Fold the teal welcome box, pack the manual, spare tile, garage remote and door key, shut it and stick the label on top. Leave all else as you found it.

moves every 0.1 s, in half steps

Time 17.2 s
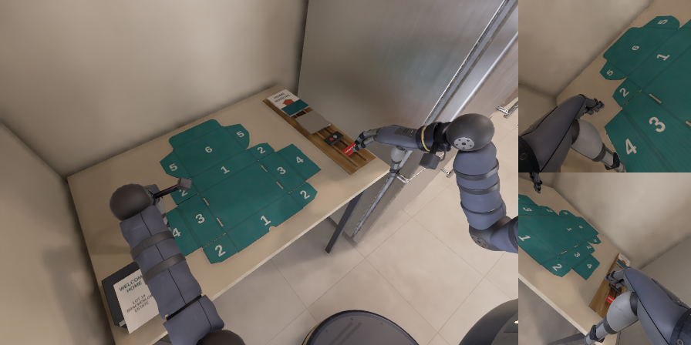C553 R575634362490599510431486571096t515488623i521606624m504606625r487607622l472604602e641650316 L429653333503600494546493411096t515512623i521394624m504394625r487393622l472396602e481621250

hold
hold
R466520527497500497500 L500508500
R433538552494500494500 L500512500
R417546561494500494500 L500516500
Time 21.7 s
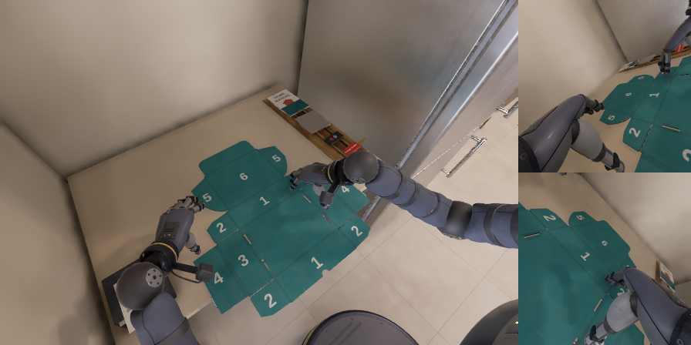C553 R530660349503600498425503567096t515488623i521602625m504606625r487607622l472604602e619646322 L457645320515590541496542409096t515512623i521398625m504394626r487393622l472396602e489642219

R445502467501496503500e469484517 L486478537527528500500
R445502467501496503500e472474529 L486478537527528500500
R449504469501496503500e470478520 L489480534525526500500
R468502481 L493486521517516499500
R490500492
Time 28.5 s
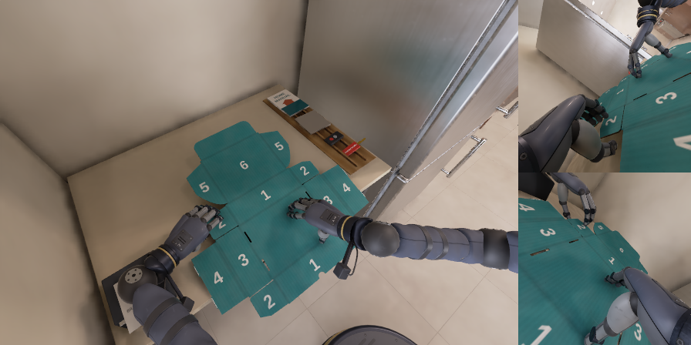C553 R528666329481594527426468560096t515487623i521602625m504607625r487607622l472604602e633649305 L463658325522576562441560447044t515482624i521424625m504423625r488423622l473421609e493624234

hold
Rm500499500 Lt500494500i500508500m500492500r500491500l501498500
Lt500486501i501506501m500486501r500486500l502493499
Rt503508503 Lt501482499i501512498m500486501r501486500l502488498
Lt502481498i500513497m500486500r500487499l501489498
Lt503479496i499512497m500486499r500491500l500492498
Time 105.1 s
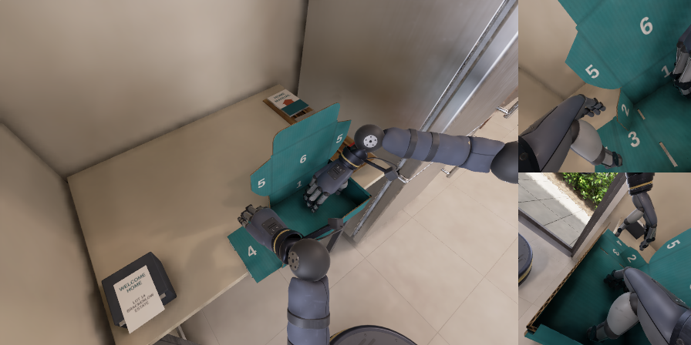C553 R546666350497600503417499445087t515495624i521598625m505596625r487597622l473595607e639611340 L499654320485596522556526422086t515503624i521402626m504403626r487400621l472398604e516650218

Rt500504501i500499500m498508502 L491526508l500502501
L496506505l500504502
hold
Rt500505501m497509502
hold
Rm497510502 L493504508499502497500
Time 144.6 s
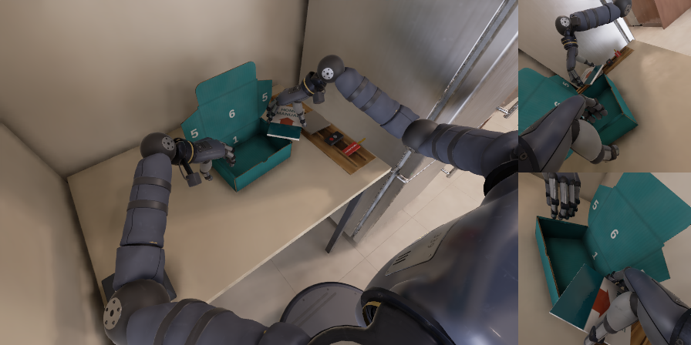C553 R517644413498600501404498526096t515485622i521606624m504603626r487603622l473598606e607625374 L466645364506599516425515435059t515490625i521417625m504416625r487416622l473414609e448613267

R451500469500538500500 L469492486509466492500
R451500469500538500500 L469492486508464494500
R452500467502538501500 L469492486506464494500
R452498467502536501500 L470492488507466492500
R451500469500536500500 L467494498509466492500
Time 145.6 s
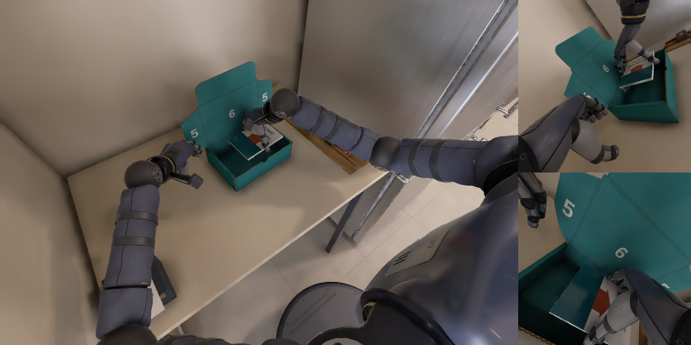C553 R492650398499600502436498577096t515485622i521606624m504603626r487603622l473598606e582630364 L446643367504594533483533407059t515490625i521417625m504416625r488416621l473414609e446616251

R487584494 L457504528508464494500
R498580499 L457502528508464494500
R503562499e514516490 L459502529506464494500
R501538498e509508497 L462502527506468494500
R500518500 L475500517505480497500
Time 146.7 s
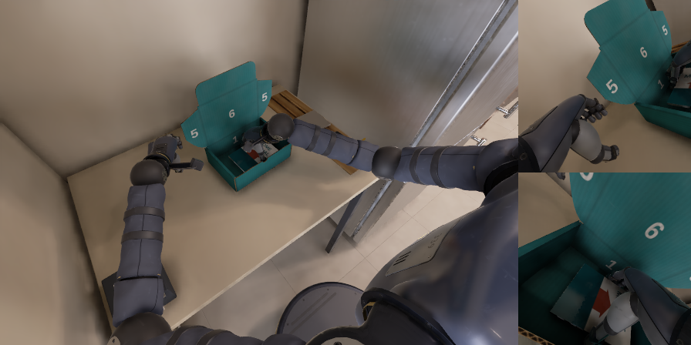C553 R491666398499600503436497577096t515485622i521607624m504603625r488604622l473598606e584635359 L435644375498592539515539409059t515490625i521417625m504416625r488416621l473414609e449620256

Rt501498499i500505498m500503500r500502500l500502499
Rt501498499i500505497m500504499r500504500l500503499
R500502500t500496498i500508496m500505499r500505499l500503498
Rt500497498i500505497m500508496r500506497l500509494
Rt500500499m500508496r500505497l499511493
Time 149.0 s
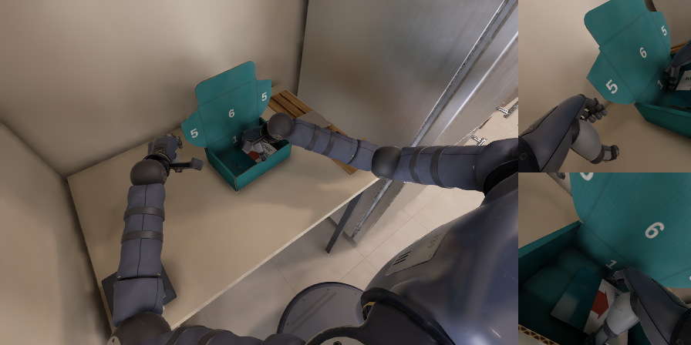C553 R491665398499600502436498577096t516482620i521610622m504612622r487612618l472609599e584635360 L435644375498592539515539409059t515490625i521417625m504416625r488416621l473414609e449620256

R500470500e501470498 L500470500e498466499
R502456501e500458500 L501456498e500456500
R503448499e499456502 L501448498e498454499
R500450500e499456502 L500448500e497456501
R500456500e500458500 L500456500e499458502
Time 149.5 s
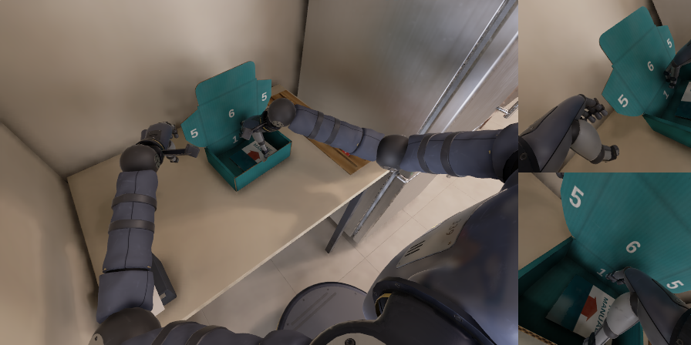C553 R491653398499600502436498577096t516482620i521610622m504612622r487612618l472609599e584625360 L435631375498592539515539409059t515490625i521417625m504416625r488416621l473414609e449609256

R500458500e500458500 L500458500e500458500
R500458500e500458500 L500458500e500458500
R500458500e500458500 L500458500e500458500
R500460500e500460500 L500460500e500458500
R500460500e500460500 L502460501e500460500
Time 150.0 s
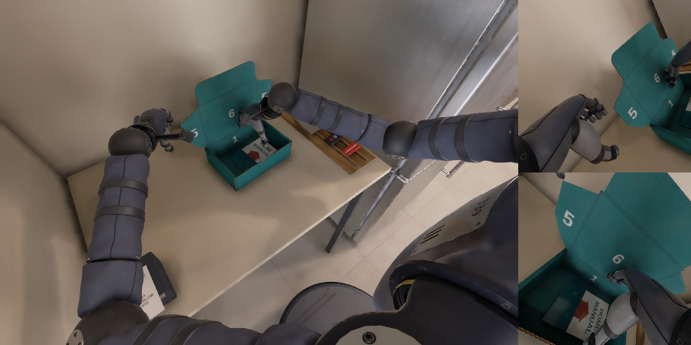C553 R491642398499600502436498577096t516482620i521610622m504612622r487612618l472609599e584613360 L435620375498592539515539409059t515490625i521417625m504416625r488416621l473414609e449597256

R500462500e500460500 L500462500e500462500
R500468500e503462499 L500468500e503464499
R502482501e503472497 L501482498e503472499
hold
L500500500
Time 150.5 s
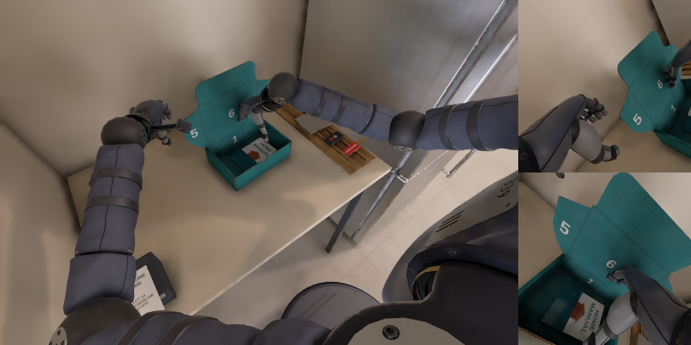C553 R491637398499600502436498577096t516482620i521610622m504612622r487612618l472609599e584605359 L435615375498592539515539409059t515490625i521417625m504416625r488416621l473414609e449590256

hold
hold
hold
R533508521500504500500t499498498i500504497m500502498r500502499l500502498
R565518545500506500500i500504497
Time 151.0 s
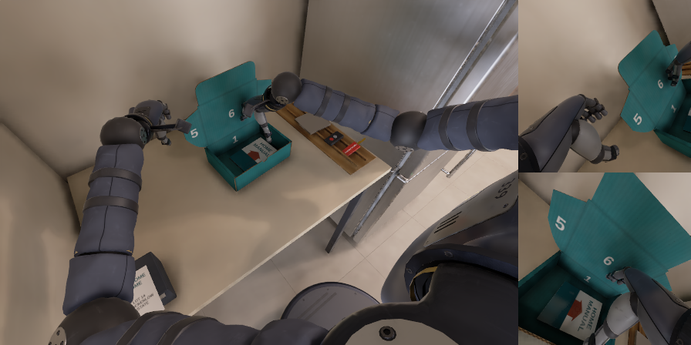C553 R495638401499600502437498578096t515481619i521610622m504613621r487613618l472609599e586606360 L435615375498592539515539409059t515490625i521417625m504416625r488416621l473414609e449590256

R583522556500506500500i500504497m500502499l500503498
R581522556498506499500t500499500i500504497l499503498
R579524555498506499500i501504497
R577522555500506500500i501504497
R577522555500506500500i500504497
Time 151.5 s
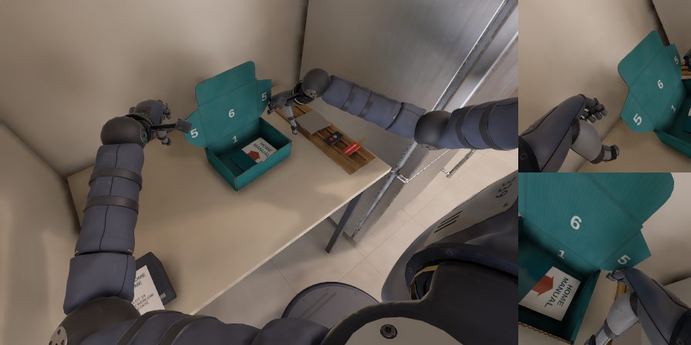C553 R515644414499600501441499581096t515480619i521610622m504614621r487614617l472612597e603608363 L435614375498592539515539409059t515490625i521417625m504416625r488416621l473414609e449590256

R576524556498506499500i500504497e556492514
R578526557498506499500i500504497
R578524559500506500500i500503497
R574528556501506498500
R571532553
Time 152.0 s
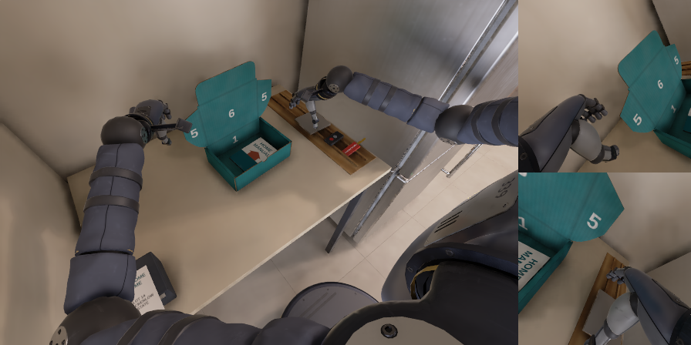C553 R537651431500600501446500584096t515480619i521612620m504614621r487614617l472612597e616606365 L435614375498592539515539409059t515490625i521417625m504416625r488416621l473414609e449590256

R562550548500502500500
R551562538
R529544520
R508516507
hold
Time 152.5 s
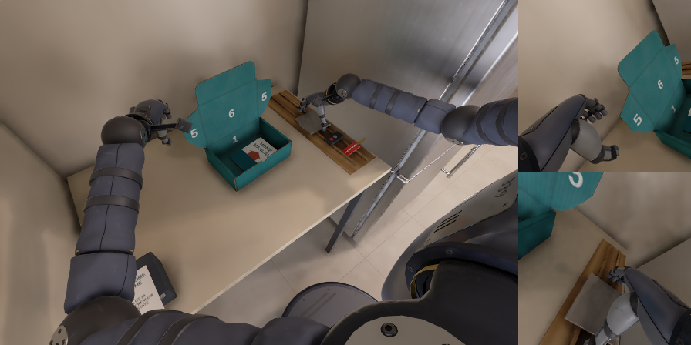C553 R546661437500600500447500585096t515480619i521613619m504614621r487614617l471612597e620606364 L435614375498592539515539409059t515490625i521417625m504416625r488416621l473414609e449590256

hold
hold
hold
R500516500t500506503i500497502m500495503r500495503l501490506
R500530500498500499500
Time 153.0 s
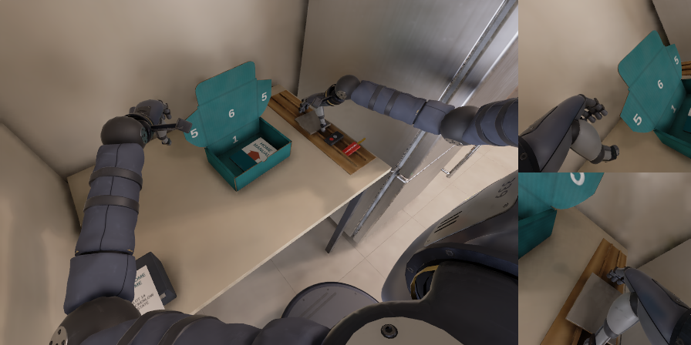C553 R546662437500600501447499585096t515481620i521613620m504613622r487613618l472609599e620606364 L435614375498592539515539409059t515490625i521417625m504416625r488416621l473414609e449590256

R500524500t500506503i500497502m500495503r500495503l500494504
Rt500504502i500497502m500495502r500494502
Ri500496502m500495501
Rt500504502i500496503m500495501r500494501l500498501
Rt501500500i500496502m500494500l500497502
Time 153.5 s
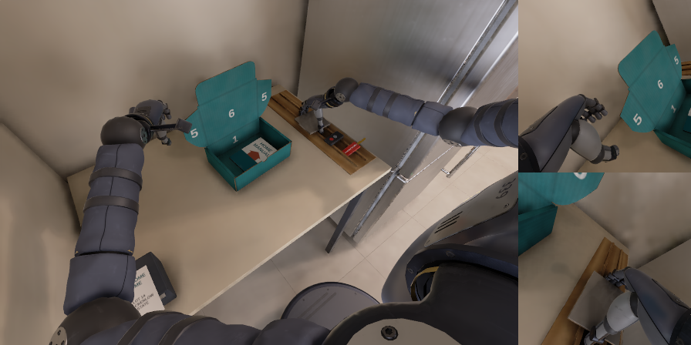C553 R546665438500600501446499584096t515487623i521606624m504604625r487609620l472602604e619607364 L435614375498592539515539409059t515490625i521417625m504416625r488416621l473414609e449590256

Rm500494501r500496501l500499501
Rt500499500i500497501m500499500r500497502
Rm500501500l500497502
Ri500496501l500496502
Rt500503501i500497501m500499500r500492501
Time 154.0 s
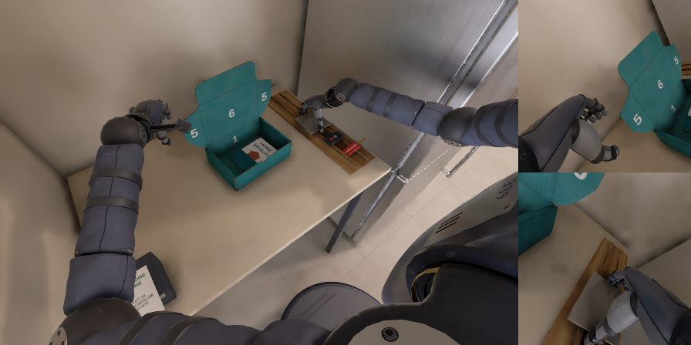C553 R546664438500600501446499584096t515486622i521603625m504602625r487609621l472598606e619607364 L435614375498592539515539409059t515490625i521417625m504416625r488416621l473414609e449590256

Rt500509503i500494502m500497501r500487501
Rt500516504i500492502m500495500
Rt500520504i500489502m500495500r501492501
R503504497i500488502m500495500r501496501
R503486497
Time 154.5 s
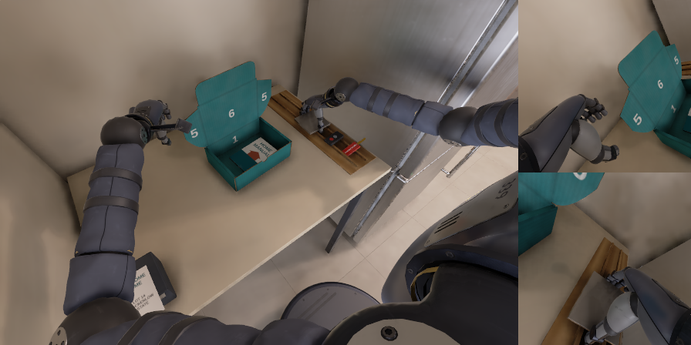C553 R546664438500600501446499584096t515490623i521602625m504601625r487602621l472597606e619607364 L435614375498592539515539409059t515490625i521417625m504416625r488416621l473414609e449590256

R501464496m500494501r500495501
R500444500r500498501
R500440500
R498462499
Rr500501500
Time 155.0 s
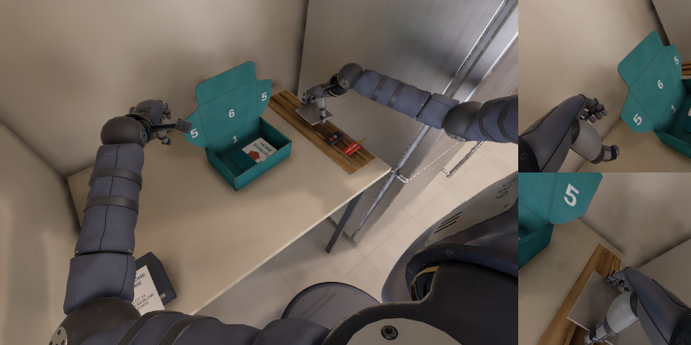C553 R546653437500600500447500585096t515489623i521601625m504601626r487601622l472597606e621604366 L435614375498592539515539409059t515490625i521417625m504416625r488416621l473414609e449590256

R500500500
hold
R495496496t500516503i500490502m500495500r500497500
R468482477500498500500
R436466456500496500500
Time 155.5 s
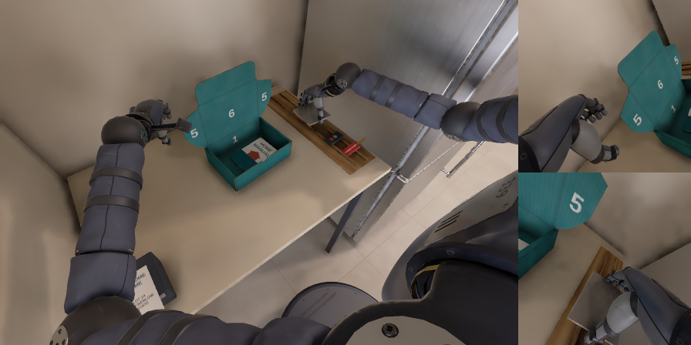C553 R541651434500600500446500584096t515489623i521601625m504601626r487601621l472597606e620605366 L435614375498592539515539409059t515490625i521417625m504416625r488416621l473414609e449590256

R419458446500494500500
R417460444500494500500
R420470442500494500500e452500499
R420480442500494500500e449502496
R419490440500494500500e442506490
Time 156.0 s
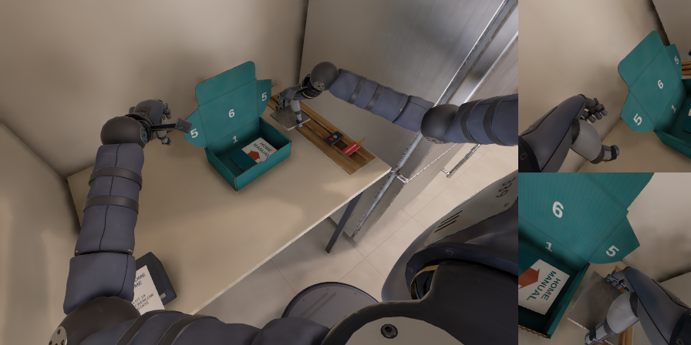C553 R521644421500600500442500581096t515489623i521601625m504601626r487601621l472597606e607606365 L435614375498592539515539409059t515490625i521417625m504416625r488416621l473414609e449590256

R417496437500496500500e440508485
R416500437500496500500e438504484
R416502437500494500500
R419502440500494500500
R424508444500494500500r500497501
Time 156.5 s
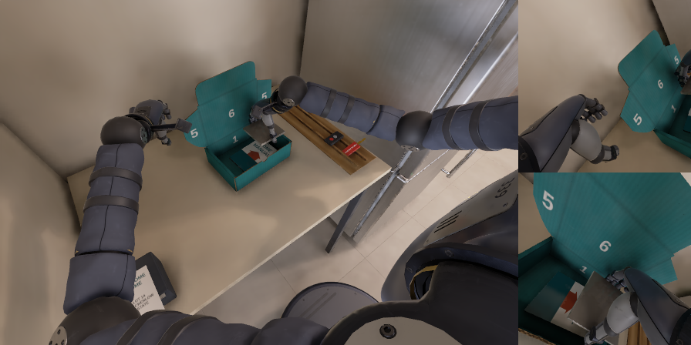C553 R497644403501600500437501578096t515489623i521601625m504601626r487601621l472597606e590607361 L435614375498592539515539409059t515490625i521417625m504416625r488416621l473414609e449590256

R442534460
R465564478
R486580491
R498576499
R502558501
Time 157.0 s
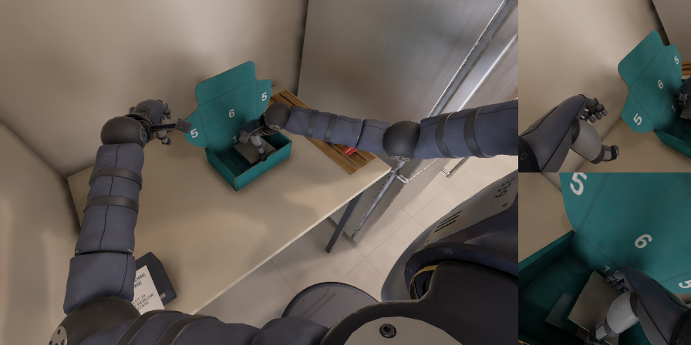C553 R490660399501600500437501577096t515489623i521601625m504601626r487601622l472597606e582609355 L435614375498592539515539409059t515490625i521417625m504416625r488416621l473414609e449590256

R503538499
R501516498
hold
hold
hold
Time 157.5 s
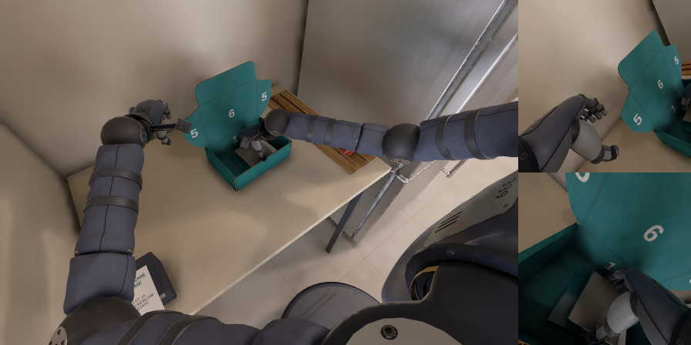C553 R490665399501600500437501577096t515489623i521601625m504600626r487600622l472597606e581609353 L435614375498592539515539409059t515490625i521417625m504416625r488416621l473414609e449590256

Rt500508502i500495501m500498500r500499500
Rt499500500i500499500m500500501r500500501
Rt500499500i500502500m500502500r500502500l500501499
Rt500498499i500501500m500503500r500503500l500503499
Rt500497499i500503499m500504499r500504500l500504498
Rt500494497i500506497m500507498r500507498l500509495
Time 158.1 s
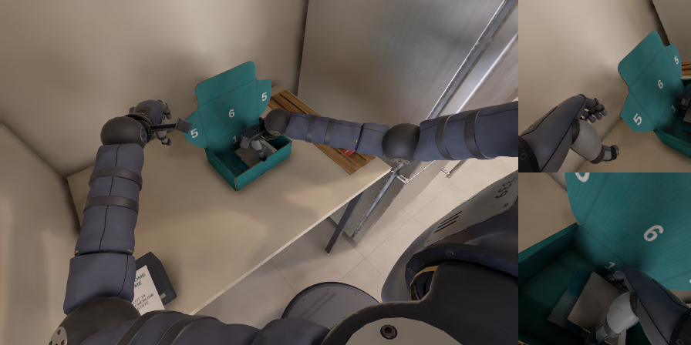C553 R490665399501600500437501577096t515486622i521603625m504604626r487604622l472599605e581609353 L435614375498592539515539409059t515490625i521417625m504416625r488416621l473414609e449590256

Ri500506497r500506498l500506496
Rt500498499l500506496
R500478500t501501500
R501440498t500502501
R508414502e515488524
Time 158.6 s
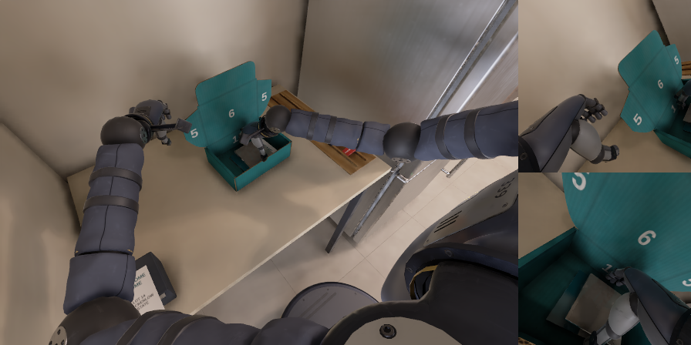C553 R490659399501600500437500577096t516483621i521609622m504609624r487610620l472607600e582609354 L435615375498592539515539409059t515490625i521417625m504416625r488416621l473414609e449590256

R518412508e522486530
R540434519t500501500
R563462531
R582486537
R591496536
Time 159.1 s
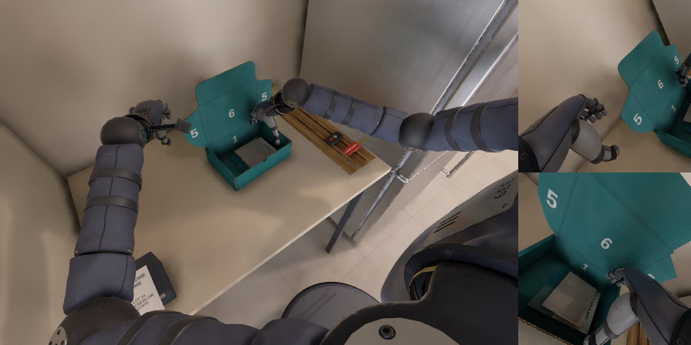C553 R503644404500600500437500577096t515484621i521609622m504609624r487610620l472608600e595608361 L435615375498592539515539409059t515490625i521417625m504416625r488416621l473414609e449590256

R592498534
R589500536
R569500527
R534500513
hold
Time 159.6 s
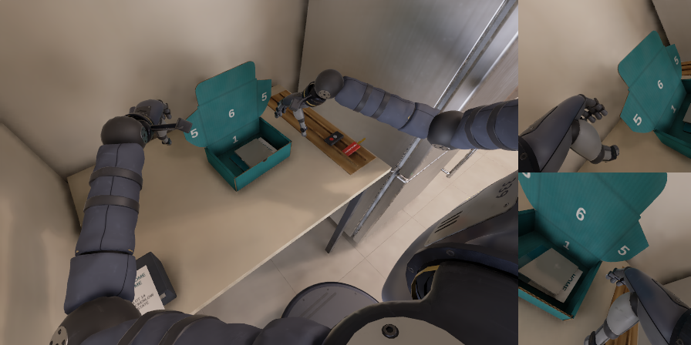C553 R522644411500600500437500577096t515484621i521609622m504609624r487610620l472608600e611609363 L435614375498592539515539409059t515490625i521417625m504416625r488416621l473414609e449590256

R498500499
hold
hold
R545508504t500503502i500498502m500496502r500495502l500496503
R588514508t500511503i500491503m500488501r500488502l500491506e586494494
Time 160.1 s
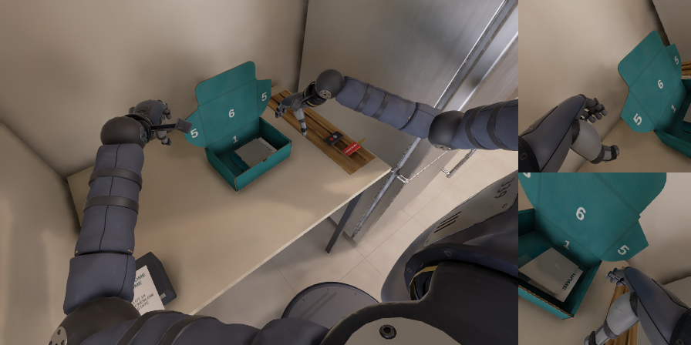C553 R523644411500600500437500577096t515484621i521609622m504609624r487610620l472607600e614609362 L435614375498592539515539409059t515490625i521417625m504416625r488416621l473414609e449590256

R609518508t500512503i500488503m500488501r500488501e606490492
R608518510t500509501i500490501m500488500r500488500l501493504e601486487
R606520509t500506500i500489500m500487500r500489500l501492504e598482484
R601524508t500512500i500487500m500488500r500489500l501490504e592476482
R590546506t500504500i500498500m499500500r500495500l500494502
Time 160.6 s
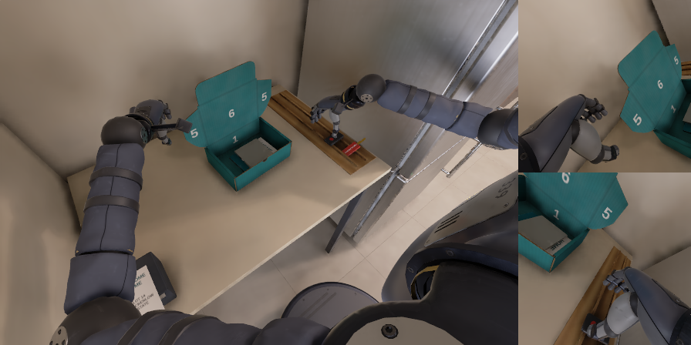C553 R554650414500600500437500577072t515501624i521589625m504587625r487589622l473592608e641604359 L435615375498592539515539409059t515490625i521417625m504416625r488416621l473414609e449590256

R573562507t500510500i500496500m500499500r500496500l500495501
R543546504t500505500i500496500m500498500
R514518502t500505500m500497500
Rt500501500m500498500
hold
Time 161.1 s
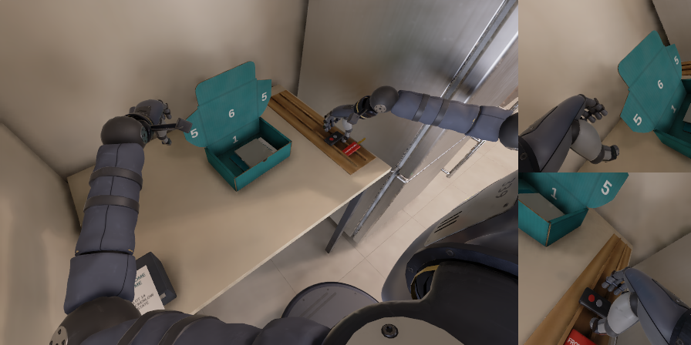C553 R564659415500600500437500577061t515509624i521584625m504586625r487585622l474584611e648603355 L435614375498592539515539409059t515490625i521417625m504416625r488416621l473414609e449590256

Rm500499500
R501498498
R501508498t500505500i500495500m500495500r500495500l499502499
R501524498499500502500l499502499
R501528498t500505500i500495500m500495500r500495500l499503498
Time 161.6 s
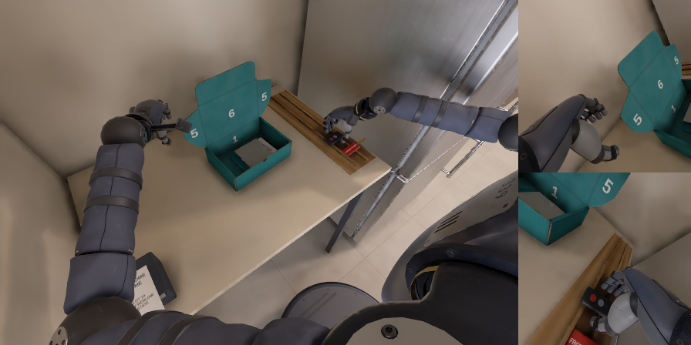C553 R564661414500600500437500577053t515513624i521580625m504581625r487581622l473582611e648604355 L435614375498592539515539409059t515490625i521417625m504416625r488416621l473414609e449590256

R501516498t500504500i500495500m500495500r500495500l499503498
R500504500t500504500i500495500m500495500r500495500l499504498
Rt500504500i500495500m500495500r500495500l499506498
Rt500504500i500495500m500495500r500495500l499508498
Rt500504500i500495500m500495500r500495500
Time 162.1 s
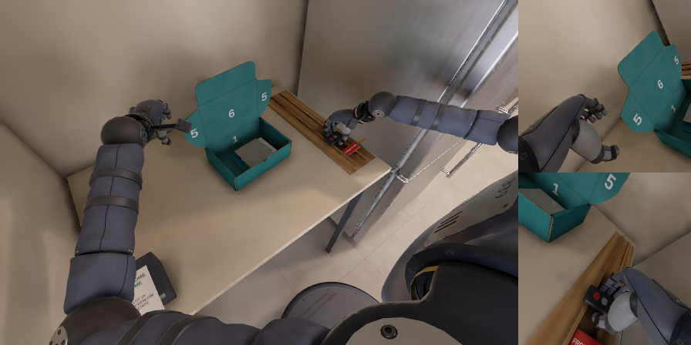C553 R564663414500600500437500577041t515518624i521574625m504574625r487574622l473584611e648604354 L435614375498592539515539409059t515490625i521417625m504416625r488416621l473414609e449590256

Rt499504500i500496500m500495500r500495500
Rt499504500i500496500m500495500r500495500
Rt500499500i500495500m500495500r500495500
Rt500503500i500499500m500500499
Rt501511498i500497499m500500499r500499499
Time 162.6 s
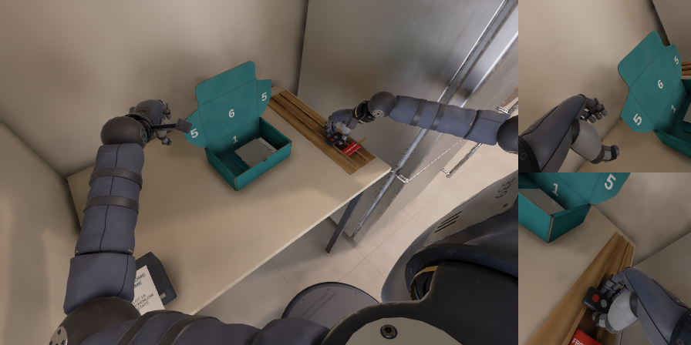C553 R564663414500600500437500577034t515519625i521568626m504568625r487567622l472590609e648604354 L435614375498592539515539409059t515490625i521417625m504416625r488416621l473414609e449590256

Rt501519496i500495498m500499499r500498499
Rt501518496i500493498m500496499
Rt500517496i500490498m500494499r500498499
hold
hold
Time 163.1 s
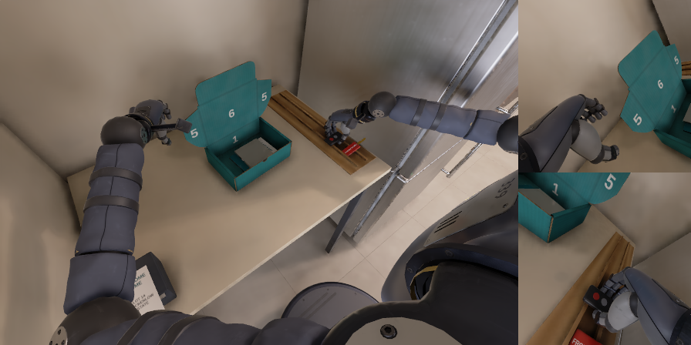C553 R564663414500600500437500577031t516523624i521569625m504568625r487568621l472590609e648604354 L435614375498592539515539409059t515490625i521417625m504416625r488416621l473414609e449590256

R500488500
R500466500
R500448500
R500442500
R500454500
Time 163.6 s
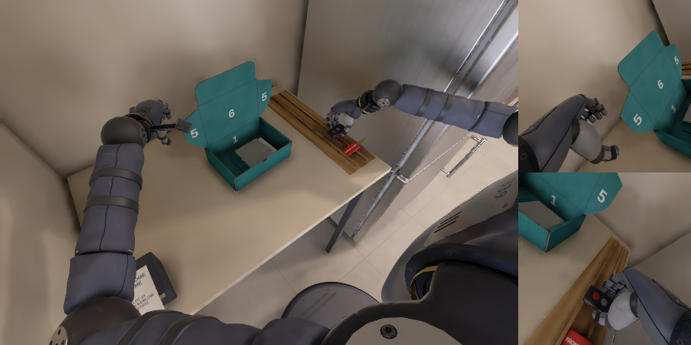C553 R564653415500600500437500577031t516523624i521569625m504568625r487568621l472590609e650601356 L435614375498592539515539409059t515490625i521417625m504416625r488416621l473414609e449590256

hold
R500496500t499516496r501499500
hold
hold
R457486490
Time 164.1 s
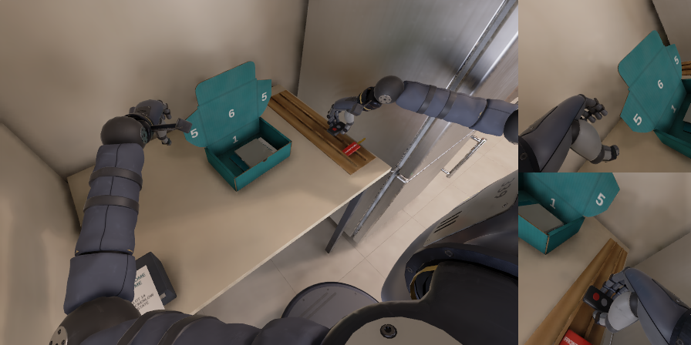C553 R564651414500600500437500577031t516523624i521569625m504569625r488569622l472590609e650600357 L435614375498592539515539409059t515490625i521417625m504416625r488416621l473414609e449590256

R413472482
R391466479
R391470479
R392476475
R395484472502500501500
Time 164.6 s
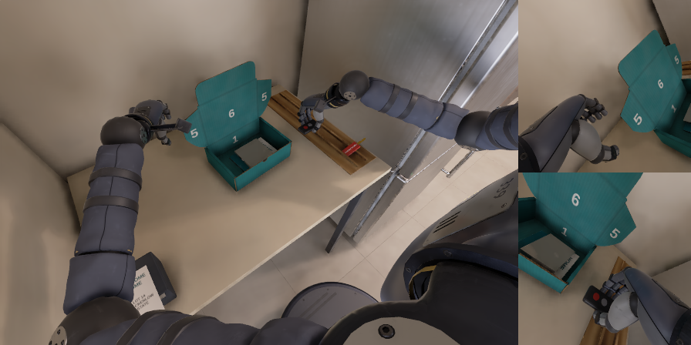C553 R535644409500600500437500577031t515523624i521569625m504569625r488569622l472590609e627608361 L435615375498592539515539409059t515490625i521417625m504416625r488416621l473414609e449590256

R397492468
R395498466
R394500465
R395504468
R407518470
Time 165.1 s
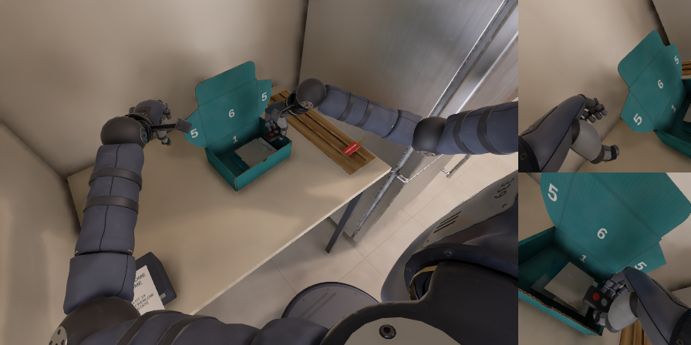C553 R506644400500600500437500577031t515523624i521569625m504569625r488569622l472590609e601610360 L435614375498592539515539409059t515490625i521417625m504416625r488416621l473414609e449590256

R425538471e436498483
R458564482
R485578495
R502566501
R504542501
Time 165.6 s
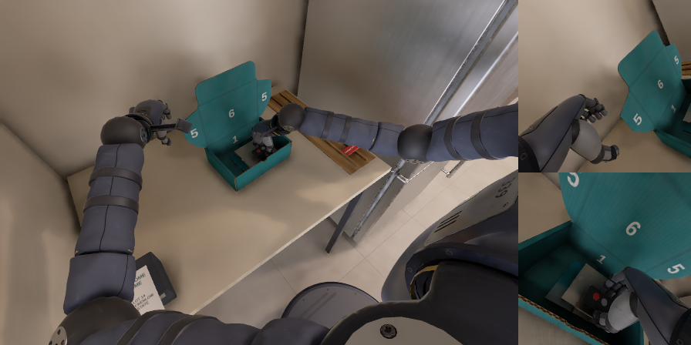C553 R499660398500600500437500577031t515523624i521569625m504568625r488569622l472590609e592612355 L435614375498592539515539409059t515490625i521417625m504416625r488416621l473414609e449590256

R503518499
R501504498
hold
hold
Rt499512497i500493498m500496498
Rt500504499i500498499m500498499r500499500
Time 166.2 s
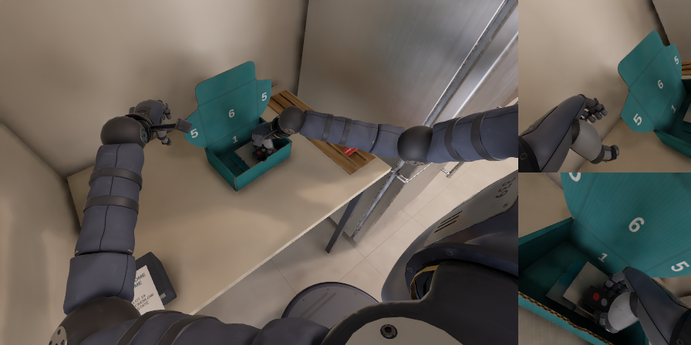C553 R499661397500600500437500577031t515522624i521569625m504568625r488569622l472590609e592612354 L435614375498592539515539409059t515490625i521417625m504416625r488416621l473414609e449590256

R500500500t500499500i500501500m500501500r500501500l500501500
Rt500499500i500503500m500502500r500503500l500502499
Rt500498500i500504500m500504500r500504500l500504499
Rt500496500i500504500m500505500r500505500l500505498
Rt500492500i500509500m500510500r500510500l499508497
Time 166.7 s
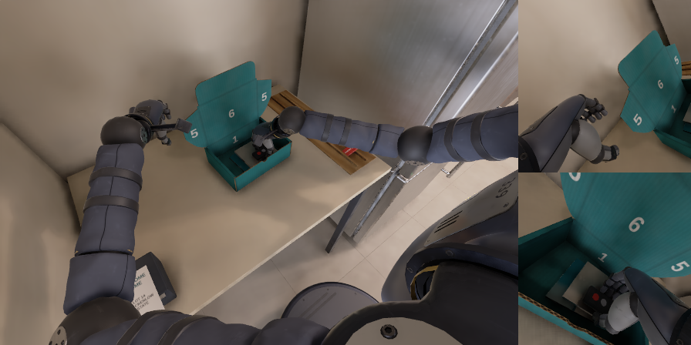C553 R499661397500600500437500577039t515519624i521573625m504573625r488573622l472593608e592612354 L435614375498592539515539409059t515490625i521417625m504416625r488416621l473414609e449590256

Rt500495500m500508500l500504498
Rt500497500l500499500
Rm500501500l500496502
R500494500
R503458499l500495502
